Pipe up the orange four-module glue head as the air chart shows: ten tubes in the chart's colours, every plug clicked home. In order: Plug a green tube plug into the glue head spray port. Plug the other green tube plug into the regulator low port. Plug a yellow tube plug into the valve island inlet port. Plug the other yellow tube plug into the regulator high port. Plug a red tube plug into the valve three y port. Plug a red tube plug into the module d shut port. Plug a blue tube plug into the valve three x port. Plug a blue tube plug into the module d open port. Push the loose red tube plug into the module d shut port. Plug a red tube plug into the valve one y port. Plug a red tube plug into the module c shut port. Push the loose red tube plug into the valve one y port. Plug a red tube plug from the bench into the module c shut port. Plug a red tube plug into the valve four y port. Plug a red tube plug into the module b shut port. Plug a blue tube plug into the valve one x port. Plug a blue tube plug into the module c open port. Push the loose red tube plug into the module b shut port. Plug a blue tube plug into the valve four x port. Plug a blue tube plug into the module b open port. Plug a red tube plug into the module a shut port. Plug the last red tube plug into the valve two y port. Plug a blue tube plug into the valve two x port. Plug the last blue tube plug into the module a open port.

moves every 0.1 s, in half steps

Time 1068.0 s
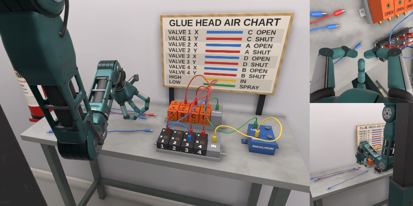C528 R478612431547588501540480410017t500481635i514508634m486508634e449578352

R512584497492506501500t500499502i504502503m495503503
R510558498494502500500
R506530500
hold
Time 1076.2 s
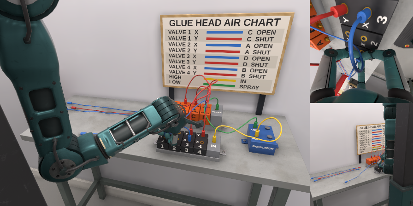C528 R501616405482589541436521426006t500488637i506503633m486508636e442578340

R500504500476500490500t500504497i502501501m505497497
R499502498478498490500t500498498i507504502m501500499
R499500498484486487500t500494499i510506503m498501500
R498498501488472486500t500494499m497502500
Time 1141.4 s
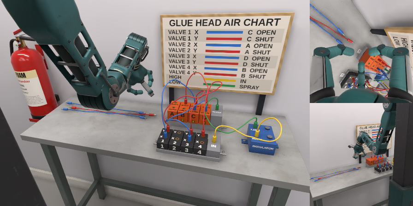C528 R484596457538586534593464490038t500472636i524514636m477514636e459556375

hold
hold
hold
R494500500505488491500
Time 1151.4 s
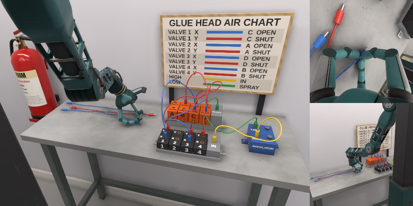C528 R470627444536588470477477406009t500486636i509505634m487507636e447553382

R504446479509518501500t500502498i501501502m504497497
R506436452518536501500t500503498m504497497
R511432424525552503500i500500501m505496496
R517438402529558503500t500504497i499500500m505496496
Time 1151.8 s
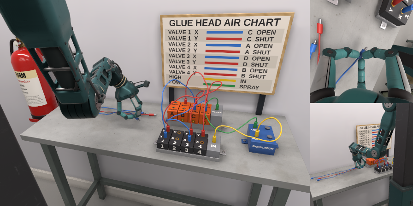C528 R471614433527593474452490413010t500486636i510506635m488507636e448559369

R522448391529556501500m505495496
R526460387526554500500m505495496
R532468385526552500500m505495496
R542476387528550499500m505495496
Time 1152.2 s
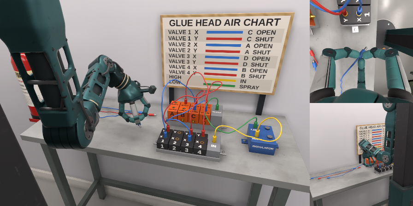C528 R477606410518597486423505437010t500486636i510506635m488507636e448563346

R553482389530550498500m505495495
R574490402533552497500m505495495
R592494418534554494500m505495495
R607500440538556493500i499500500m505495495
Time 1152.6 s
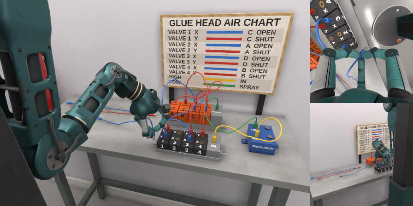C528 R493604392517598504406518472010t500486636i510506635m488507636e442561326

R617502458540556492500m505495495
R619506478541556489500m505495495
R620508495544558486500m505495495
R609512513543556484500m505495495
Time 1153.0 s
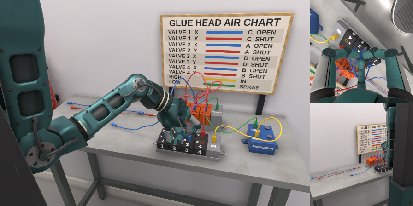C528 R518605388530592525405525519010t500486636i510506635m488507635e436561331

R595518525542552482500m505494495
R576522536538546482500t500504498i496498498m506497497
R557522537534540483500
R535520531527530487500
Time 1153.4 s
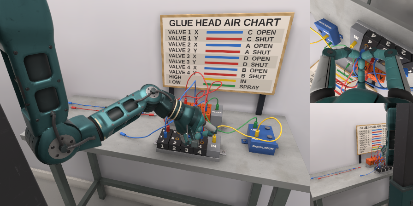C528 R533609395549580535420526554008t500486636i508505634m488507636e443563337

R519518520518520490500t500503499i499499500m504498498
R509510511
Rt500504498
Ri499499500m505497497
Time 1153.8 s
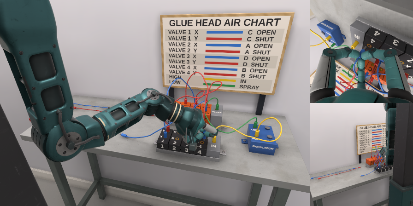C528 R534611397553576536424525560008t500486637i508504634m488507637e445563339

hold
hold
hold
R499502498
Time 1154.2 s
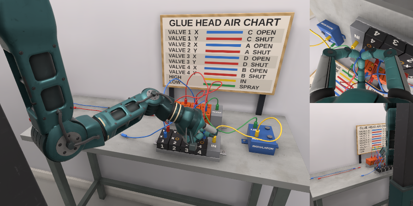C528 R534611397553576536424525560008t500486637i508504634m488507637e445563339

R494506496503506503500
R487508495506510504500
R491508499
R500506504503502501500
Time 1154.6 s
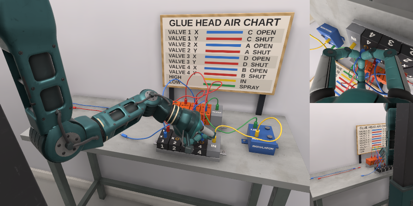C528 R533612397554576536426522564008t500486637i508504634m488507637e444563339

R503506507501500502500
R503506507
R502504506
R502502504
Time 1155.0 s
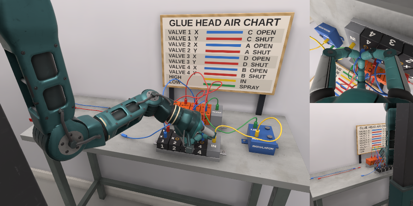C528 R533613398553577536426521564008t500486637i507504634m488507637e445563340

R501502502
hold
R499504498
R497504497t500505497i498499499m506497496
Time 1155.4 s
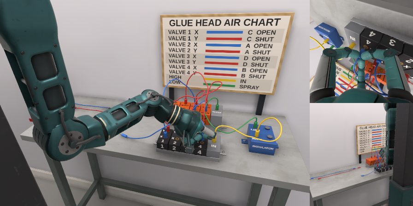C528 R533613398553577536426521564008t500486637i507504634m488507637e446563340

R496504495497500503500
R496504495494500507500t500506497i497498499m507496496
R496504495495500509500
R496504495495500509500
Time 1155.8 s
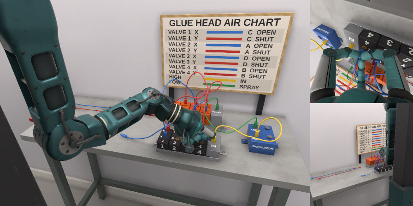C528 R532613397550580534425520563007t500486637i506504634m488507637e446563340

R498506496494500511500m508496495
R498506496492500512500
hold
hold
